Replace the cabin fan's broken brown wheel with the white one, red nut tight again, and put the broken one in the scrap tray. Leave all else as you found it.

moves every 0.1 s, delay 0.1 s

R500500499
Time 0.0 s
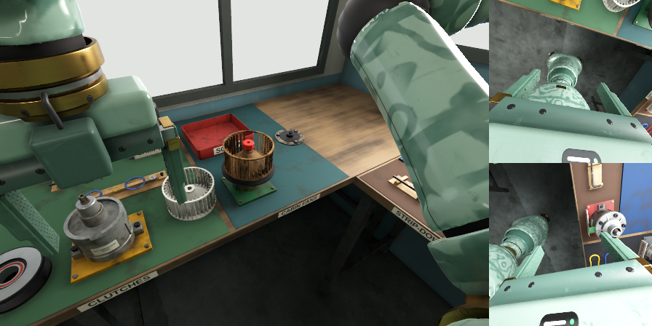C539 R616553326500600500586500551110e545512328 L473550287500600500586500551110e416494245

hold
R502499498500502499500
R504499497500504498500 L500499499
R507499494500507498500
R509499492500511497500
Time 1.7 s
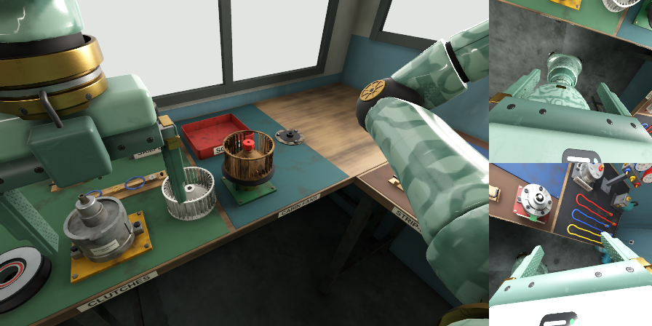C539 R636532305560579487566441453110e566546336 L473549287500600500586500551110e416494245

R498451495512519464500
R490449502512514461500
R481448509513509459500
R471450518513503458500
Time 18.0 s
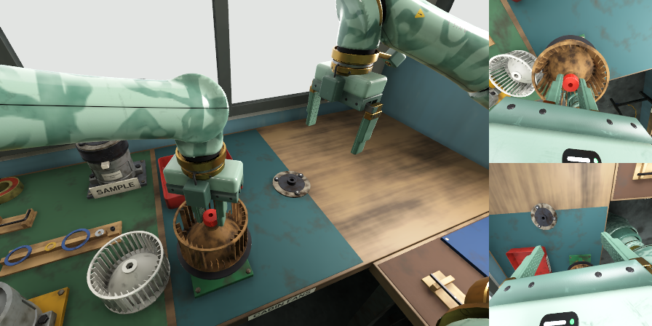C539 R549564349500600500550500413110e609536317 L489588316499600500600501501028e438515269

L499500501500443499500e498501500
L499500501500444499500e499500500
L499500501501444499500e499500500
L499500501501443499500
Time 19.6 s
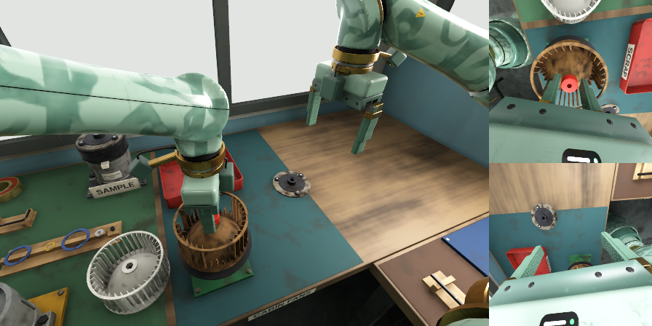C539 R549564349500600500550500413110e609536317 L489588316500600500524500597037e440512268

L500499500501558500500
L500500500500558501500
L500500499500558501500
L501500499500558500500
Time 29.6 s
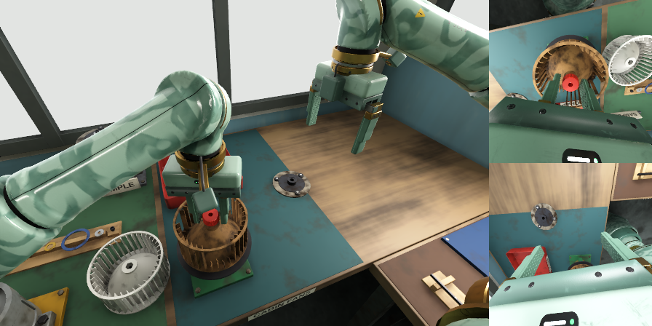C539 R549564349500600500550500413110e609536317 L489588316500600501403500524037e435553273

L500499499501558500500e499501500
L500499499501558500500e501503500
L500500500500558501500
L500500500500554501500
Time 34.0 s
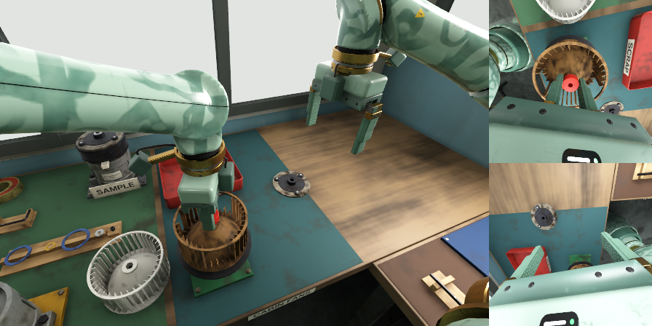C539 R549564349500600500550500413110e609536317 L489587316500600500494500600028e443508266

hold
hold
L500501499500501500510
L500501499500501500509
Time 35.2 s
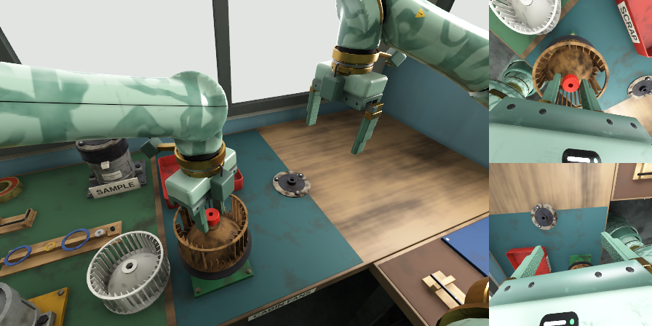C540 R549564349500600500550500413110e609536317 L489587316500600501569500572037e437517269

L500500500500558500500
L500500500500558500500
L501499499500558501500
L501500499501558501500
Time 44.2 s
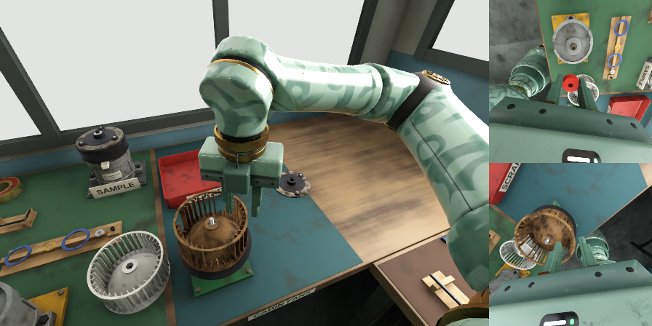C539 R504579314500600500599500483032e572540335 L411571279500600501493499600028e386505209

L465500483e489516476
L476500489e490518485
L487500494e494512493
R501499500 Le498504498
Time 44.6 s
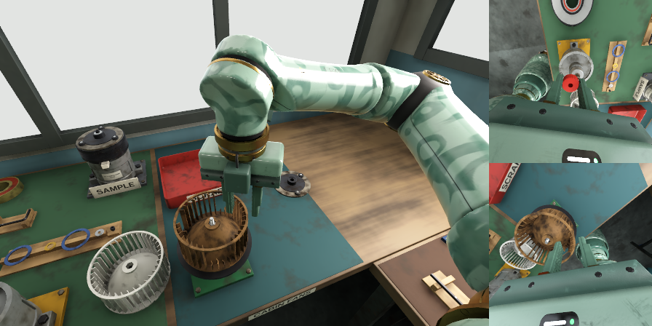C539 R504579314500600500598500483032e572540335 L398570272500600501493499600028e382512202

hold
L501500500
hold
hold
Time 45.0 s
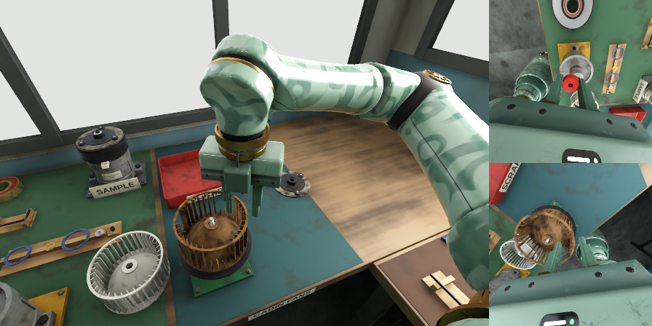C539 R504579314500600500598500483032e572540335 L398571272500600500493499600028e382512202

R501508499
R502517498
R502523498
R502524498e505519500
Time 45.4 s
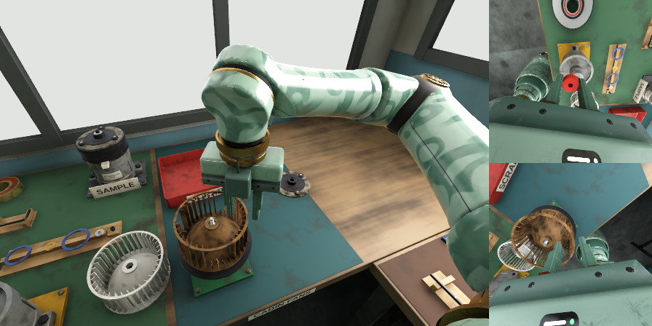C539 R505585313500600500598500483032e573543335 L398571272500600500493500600028e382512202

R501520499500500501500
R501515499
R500508499
hold
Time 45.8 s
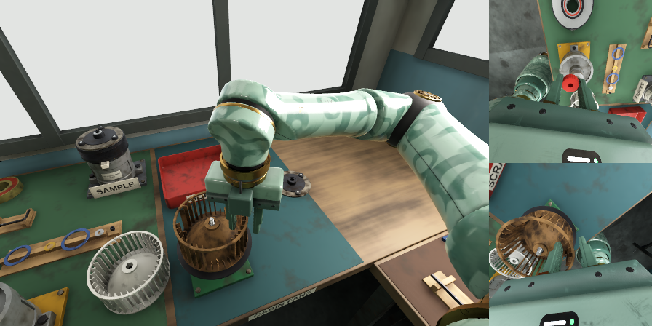C540 R505591313500600500598500483032e574548334 L398570272500600500493499600028e382512202

hold
R500499500500500500495
hold
R501500500500500500495
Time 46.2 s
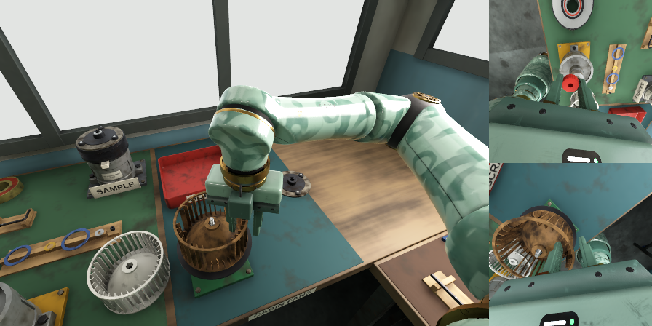C539 R505591313500600500598500483027e574548334 L398570272500600500493499600028e382512202

R501500499500500500495
R500500499500500500495
R500499500500500500495
R500499500500500500495
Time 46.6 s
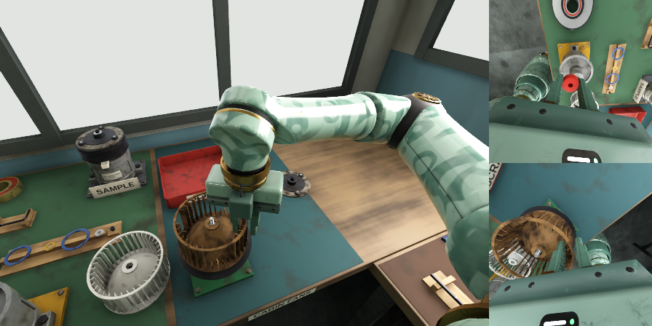C539 R505591313500600500598500483017e574548334 L398570272500600500493500600028e382512202

R501499500500500500495
R500500499500500500495
R500500499500500500496
hold
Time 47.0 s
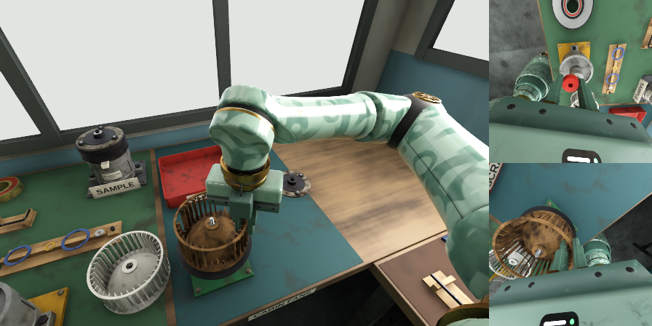C539 R505591313500600500598500483011e574548334 L398570272500600500493500600028e382512202

R501500500500500500497
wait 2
R500489500
R500476500
R499462501
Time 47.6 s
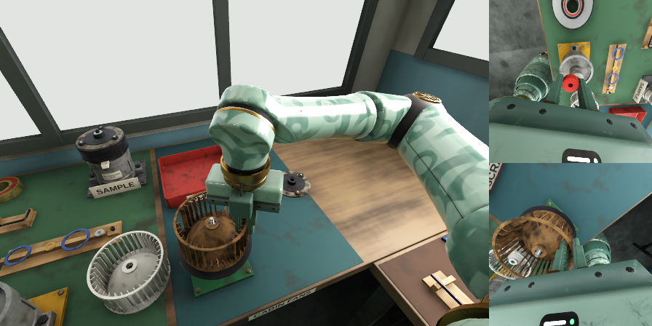C540 R505589313500600500598500483011e574545334 L398570272500600500493500600028e382512202

R498456505500502500500
R491462520500507500497
R484474536500513500500
R480488546500516500500
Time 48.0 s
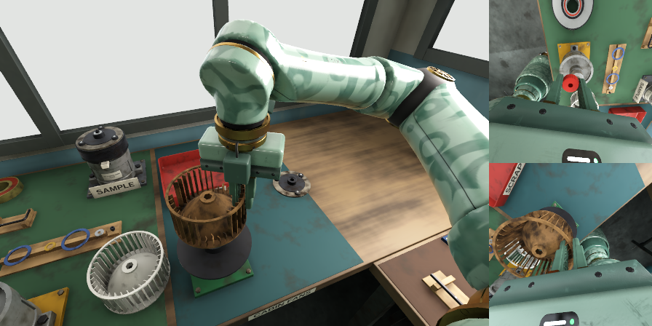C539 R502572321500600499596500473011e571536335 L398570272500600501493499600028e382512202

R479498549501516501500
R479506549501515501500e483504502
R480512548501515500500e481507502
R480520547501516500500e478511502
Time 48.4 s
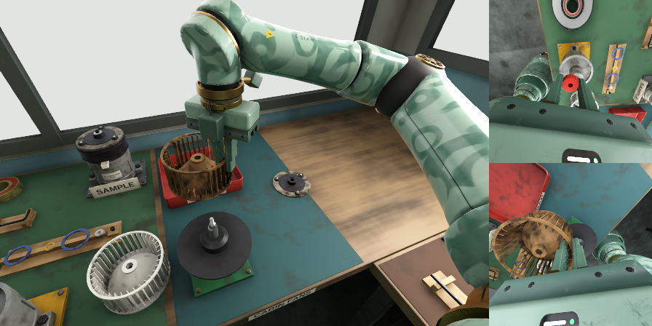C539 R493574341500600499588500453011e563536335 L398571272500600501493499600028e382512202

R481526545501516500500
R482530543501516501500
R483533540501516501500
R485534536501515500500
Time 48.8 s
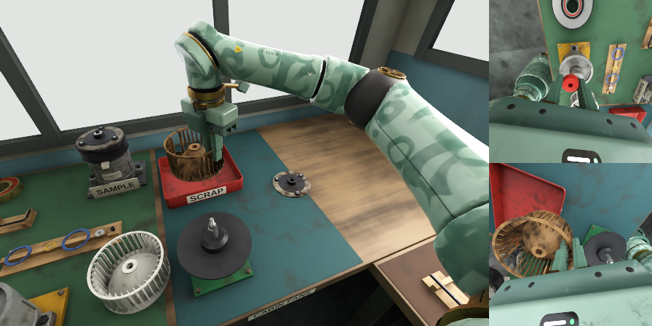C540 R486584357500600499577499436011e553541336 L398571272500600500493500600028e382512202

R486532532501513500500
R489525525502509501500
R493517517502505501500
R497508508
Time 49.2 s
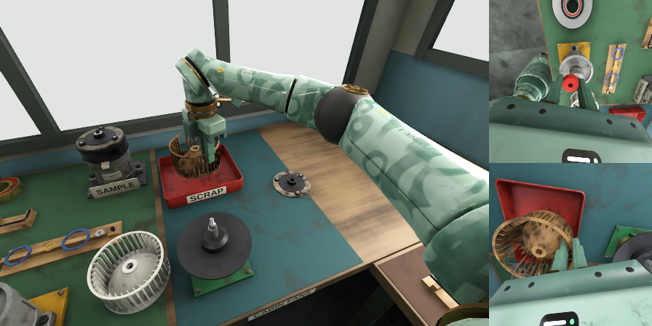C540 R481596370500600499565500424011e544546334 L398571272500600500493500600028e382512202

R499503502501501500500
hold
hold
R501510500
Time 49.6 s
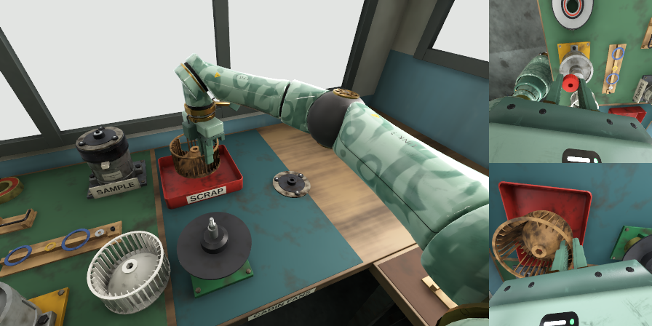C540 R480597371500600500564500423011e543547334 L398571272500600500493500600028e382512202

R501520500
R500527500
R500527500
R500522499
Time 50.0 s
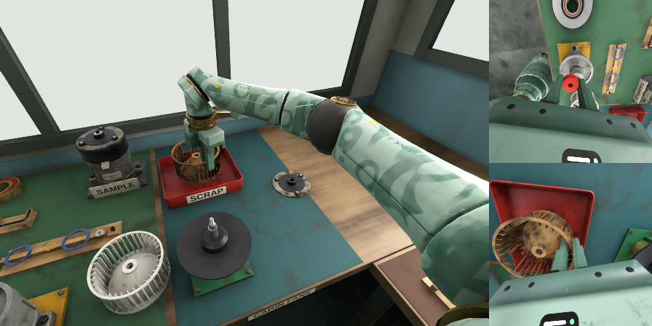C540 R480607371500600500564500423011e543552334 L398571272500600500493500600028e382512202

R500516499500500500522
R500508499
hold
hold
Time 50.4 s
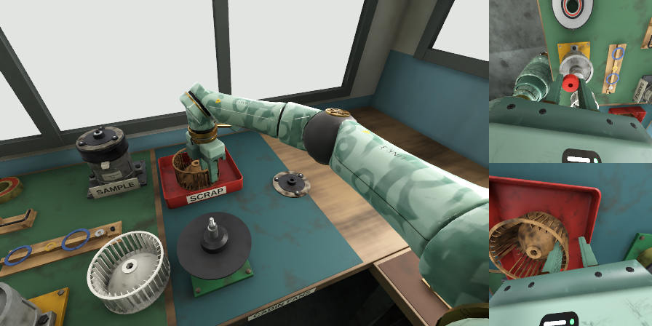C539 R480612371500600500564500423033e543555334 L398571272500600500493499600028e382512202

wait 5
R501498500
hold
hold
R500500499
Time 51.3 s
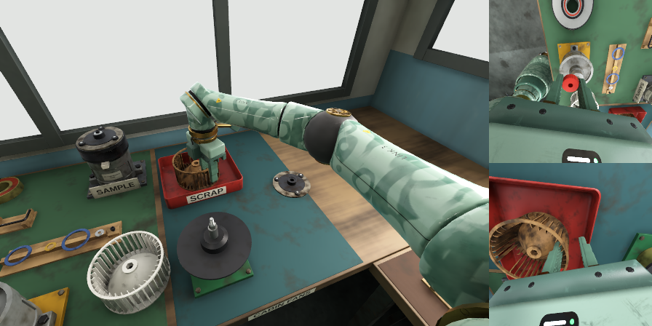C539 R480611371500600500564500423033e543555334 L398571272500600500493500600028e382512202

R500497499e501503500
R500485499
R500471497500499500500
R497465485500494500500
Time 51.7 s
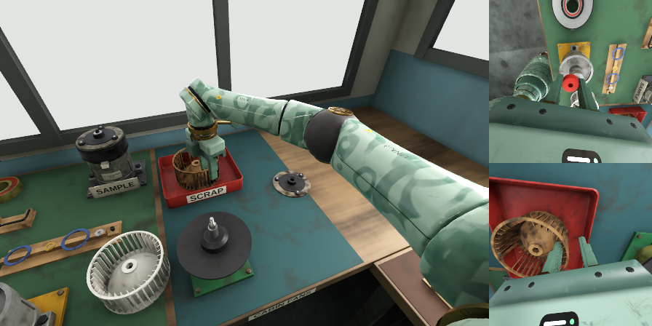C540 R480603369500600500565500424033e544552334 L398570272500600500493500600028e382512202

R494469470500490500500
R490482457500486500500
R488494449500485500500
R487501445499484500500
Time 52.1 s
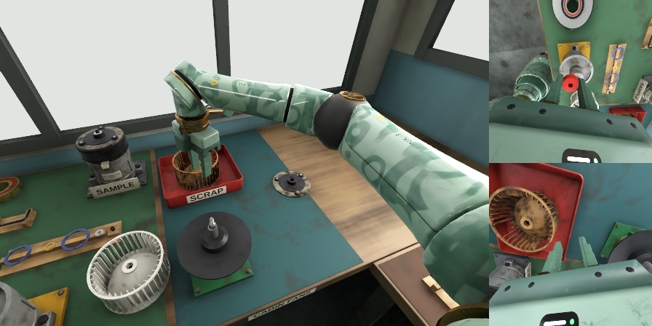C539 R476597352500600501579501438033e547548335 L398571272500600500493500600028e382512202

R487502444499484500500
R486503444499484500500e491507498
R486503444500484500500e487508497
R487503444500484500500e483507496
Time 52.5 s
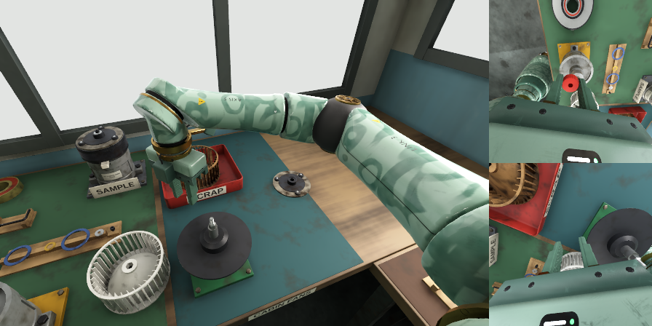C540 R470598329500600501591501458033e544550334 L398570272500600500493500600028e382512202

R487502445499484500500e481505495
R488502448499484500500e477504493
R489501453499486500500
R491501463499489500500
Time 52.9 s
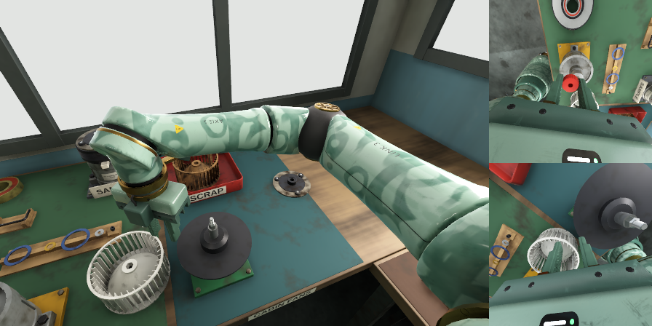C539 R465599308500600500598500478033e535552332 L398571272500600500493500600028e382512202

R494501474499493500500
R497500487500496500500
hold
hold
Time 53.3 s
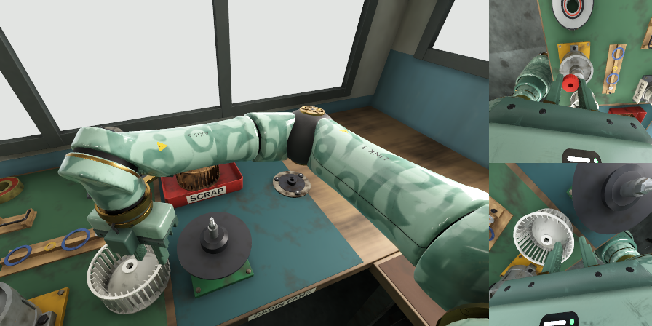C539 R464599304500600500599500483033e531552331 L398571272500600500493500600028e382512202

hold
hold
R501509499
R501518499
R501524499
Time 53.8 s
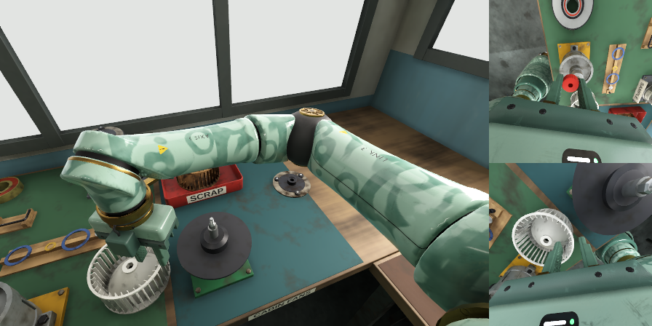C539 R464604303500600500599500483033e532554330 L398571272500600501493499600028e382512202

R501524500
R501521500
R501515500
R500508500
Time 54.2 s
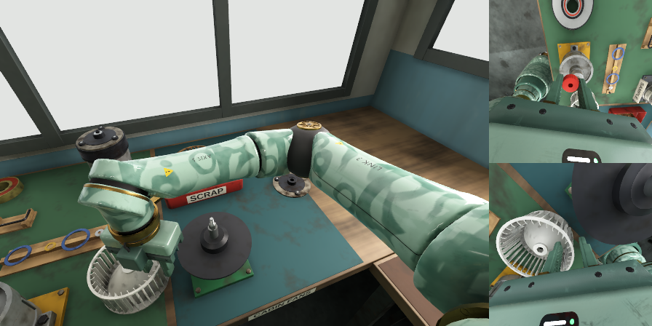C539 R464612303500600500599500483033e532559330 L398571272500600500493499600028e382512202

hold
hold
R500499499500500500495
hold
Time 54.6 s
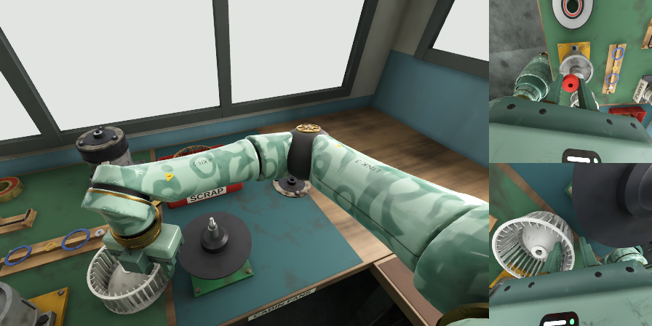C539 R464612303500600500599500483031e532560330 L398571272500600500493499600028e382512202

R500499500500500500495
R501499500500500500495e501504500
R501499500500500500495
R501500499500500500495
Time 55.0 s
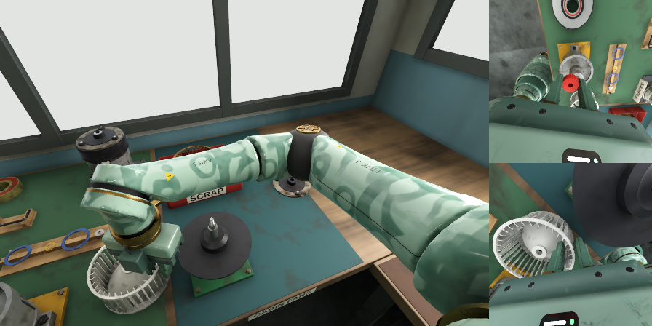C539 R464612303500600500599500483021e532561329 L398570272500600500493500600028e382512202

R500499500500500500495
R500500499500500500495
R500500500500500500495
R500500500500500500496
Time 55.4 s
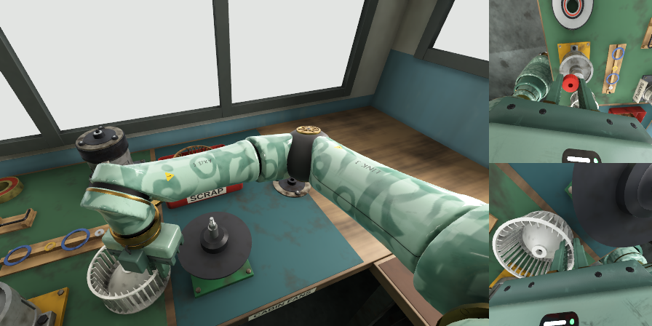C539 R464612303500600500599500483011e532561329 L398570272500600501493499600028e382512202

hold
hold
R501500499500500500497
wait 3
R500486500
R501470500
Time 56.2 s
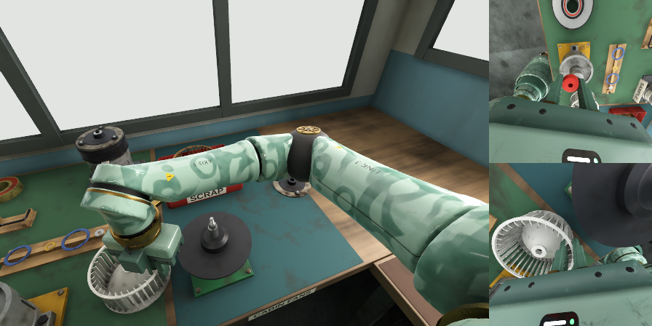C540 R464611303500600500599500483011e532560330 L398570272500600500493500600028e382512202

R504455501
R510447502
R518445504e514469507
R526448505
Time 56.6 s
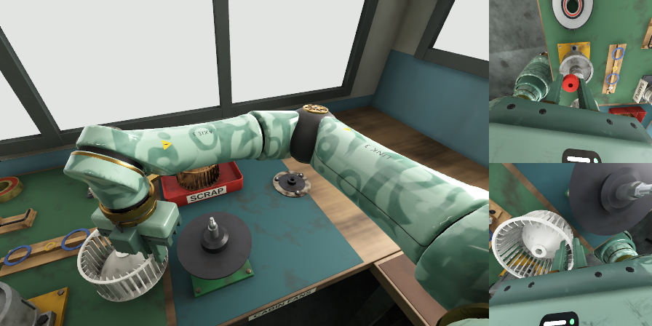C539 R468590304500600500599500483011e535547332 L398571272500600500493500600028e382512202

R535454508
R542460509
R548469511
R551478512
